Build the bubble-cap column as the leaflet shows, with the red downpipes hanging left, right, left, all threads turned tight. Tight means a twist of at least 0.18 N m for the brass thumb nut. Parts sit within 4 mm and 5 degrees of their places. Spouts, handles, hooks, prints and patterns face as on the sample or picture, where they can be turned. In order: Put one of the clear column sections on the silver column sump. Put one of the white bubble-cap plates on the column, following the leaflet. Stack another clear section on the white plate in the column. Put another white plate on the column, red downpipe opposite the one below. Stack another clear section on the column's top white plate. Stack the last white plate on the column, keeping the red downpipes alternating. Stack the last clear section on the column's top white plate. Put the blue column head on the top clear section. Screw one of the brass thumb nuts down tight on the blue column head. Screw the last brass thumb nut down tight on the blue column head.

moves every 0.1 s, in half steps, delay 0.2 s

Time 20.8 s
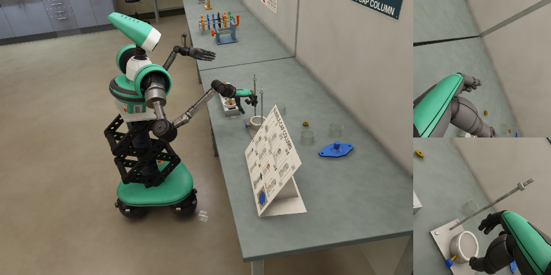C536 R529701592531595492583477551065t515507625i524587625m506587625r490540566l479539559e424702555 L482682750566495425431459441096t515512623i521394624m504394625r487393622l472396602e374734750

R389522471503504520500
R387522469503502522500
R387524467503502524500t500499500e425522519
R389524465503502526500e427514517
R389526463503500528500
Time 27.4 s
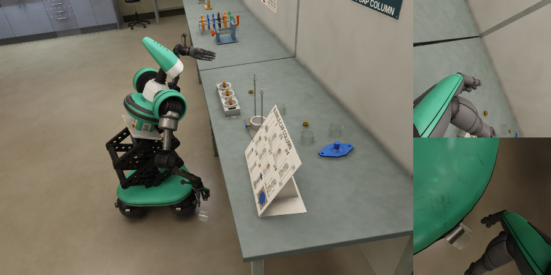C536 R450893612501589455534542584096t515491624i524603625m506603626r490540566l479539559e413768581 L482682750566495425431459441096t515512623i521394624m504394625r487393622l472396602e407756776

hold
hold
hold
hold
Re519496489
Re538492481
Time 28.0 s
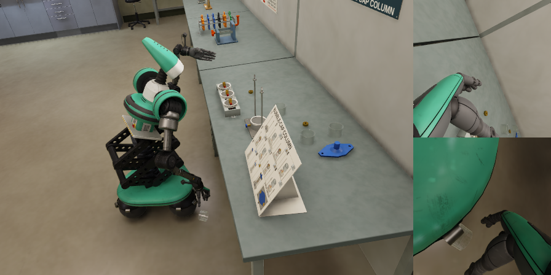C536 R451893612501589455534542584096t515491624i524603625m506603626r490540566l479539559e414768581 L482682750566495425431459441096t515512623i521394624m504394625r487393622l472396602e407756775

Re550490480
R498500500e550490482
Re551490486
Re551492488
R498500498e553492492
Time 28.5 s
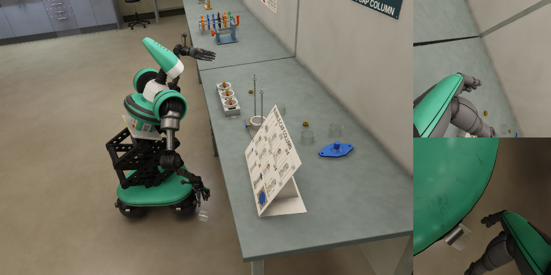C536 R451893612501589455534542584096t515491624i524603625m506603626r490540566l479539559e424766577 L482682750566495425431459441096t515512623i521394624m504394625r487393622l472396602e407756775

R496502498500502500500t500502501m500499500e551492494
R500500496502510500500t500508501i500494500m500493500e530496498
R504502496502522502500t500512500i500489500m500489500
R504504494504532502500t500511500i500489500m500489500
R506506495504538502500t500509500i500490500m500489500
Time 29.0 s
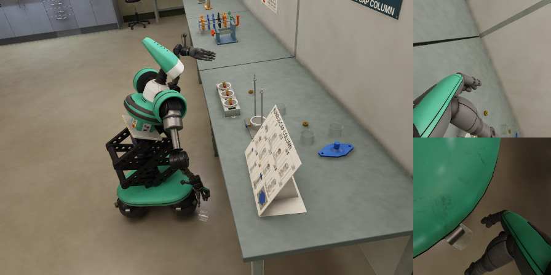C536 R451893612499590455538542583088t515496625i524599626m506599626r490540566l479539559e433765576 L482682750566495425431459441096t515512623i521394624m504394625r487393622l472396602e407756775

R507504493504540500500t500503500i500498500m500497500
R507504493502540500500
R505504492502538500500t500503500i500497500m500497500
R507504493504538500500t500507500m500495499r500500499l500500499
R507504493504540498500t500499500i500500499m500499500r500500501l500500501
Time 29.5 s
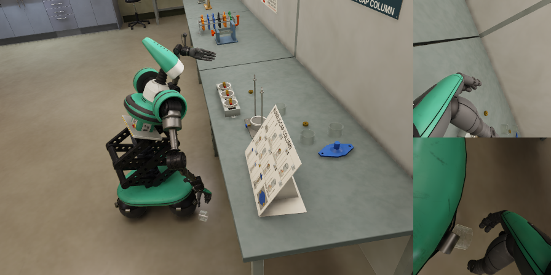C536 R452894610484591461562540567069t516506625i524590626m506589625r490540566l479539559e427766577 L482682750566495425431459441096t515512623i521394624m504394625r487393622l472396602e407756775

R507504491504540498500t500499500i500501500m500499500r500500501l500500501
R505504492502538498500t500499500i500499500l500500501
R505504492502538498500
R505506492502538498500r500500499
R507506491504538498500
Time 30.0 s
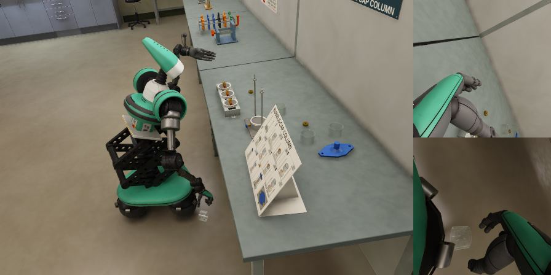C536 R453895609473592471582537544064t515508625i524587626m506585625r490540567l478539560e420768580 L482682750566495425431459441096t515512623i521394624m504394625r487393622l472396602e407756775

R507506493504540498500
R505508492502540498500e478510518
R500510494500538498500e478512522
R502514496500538496500
R500518496500538496500
